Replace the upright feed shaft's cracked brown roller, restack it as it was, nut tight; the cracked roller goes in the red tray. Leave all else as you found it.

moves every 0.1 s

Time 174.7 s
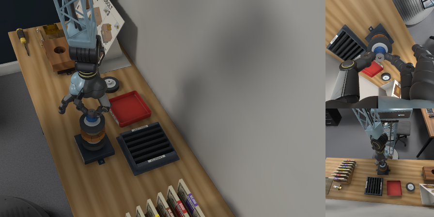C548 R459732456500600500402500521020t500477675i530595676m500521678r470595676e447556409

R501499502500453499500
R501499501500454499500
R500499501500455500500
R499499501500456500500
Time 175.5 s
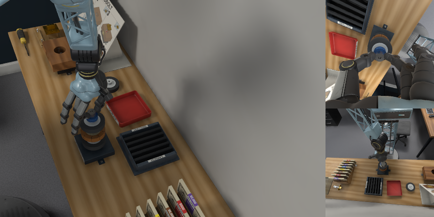C548 R459731456500600500429500430020t500477675i530595676m500521678r470595676e451562398

hold
hold
Rt500517493
R498499501500502500500t500508497m500487495
R498499501500504500500t500500499m500500501e500500498
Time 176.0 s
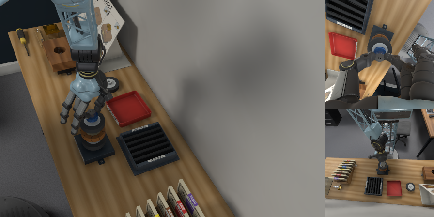C548 R459731456500600500428500431021t500477675i530595676m500521678r470595676e451562398

Rt500499500m500501500e500500497
R499499500500505500500
R499500500500519500500t500499500m500500499
R499500500500535501500m500501500
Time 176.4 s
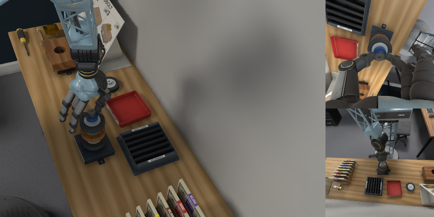C548 R459731456500600500419500441025t500475676i530595676m500523678r470595676e450561399

R499500500501543501500t500495500i500504498m500505500r500504498
R500500500500545500500t500494500i500515492r500515492
R500500500500546500500t500495500i500520489r500517491e493491520
R500500501500547500500t500498500i500520488r500516490
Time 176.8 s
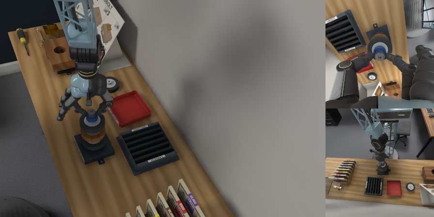C548 R459731456500600500400500502035t500470676i530607670m500528678r470607670e447557407

R500499500500548501500i500515489r500515489
R500499500500548501500i500511491r500513490
R500500501500549500500
R500500500500551500500r500505496
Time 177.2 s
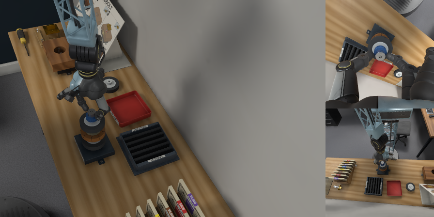C548 R459731456500600500426500567036t500469676i530622659m500528678r470623658e444553417

R499500500500553501500i500502498
R500500500500554501500
R501500500500555500500
R500500500500555500500
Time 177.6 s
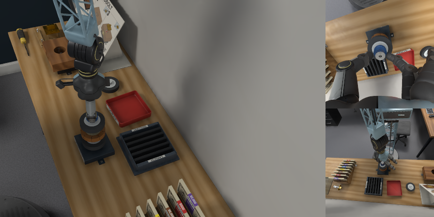C548 R459731456500600500496500600036t500469676i530624657m500528678r470624657e439551428

R499499500500554501500
R500499500500554501500
R501500500500554500500
R500500501500554500500
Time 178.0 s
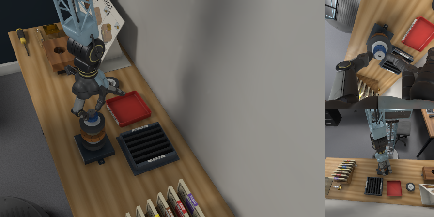C548 R459731456500600500570500572036t500469676i530624657m500528678r470624657e435550437

R500500500500554500500
R500500499500554500500
R500500499501554500500
R499500500501555500500
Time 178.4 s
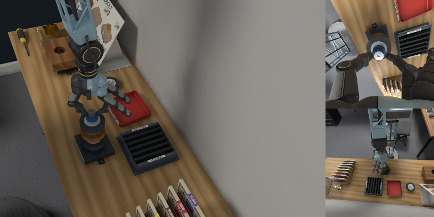C548 R459731456500600500600500500036t500469676i530624657m500528678r470624657e432549443

R500500499500555501500e495500511
R500500500500554501500
R500500500500554500500
R499500500500554500500
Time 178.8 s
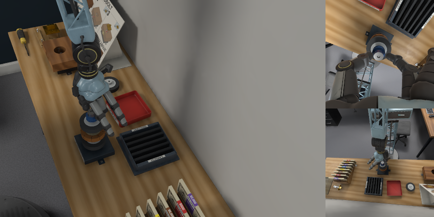C548 R459731456500600500568500427036t500469676i530624657m500528678r470624657e430549448

R499500500500554500500
R500500500500554500500
R501500500500554500500
R500500500500554500500
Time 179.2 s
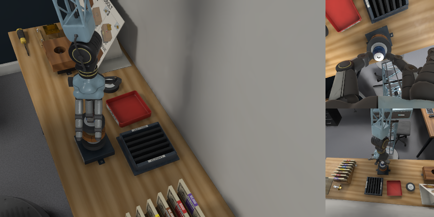C548 R459731456500600500495500400036t500469676i530624657m500528678r470624657e426550456

R500500500500555500500e490503518
R499500500500555500500
R499500499500554500500
R500500500500540500500
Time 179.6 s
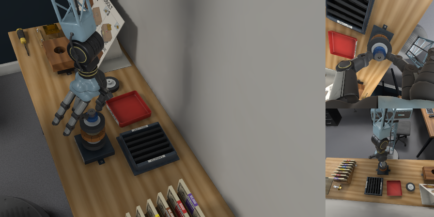C548 R459731456500600500424500435036t500469676i530624657m500528678r470624657e422552464

R500500500500518500500
hold
R500500499
Rm500499500
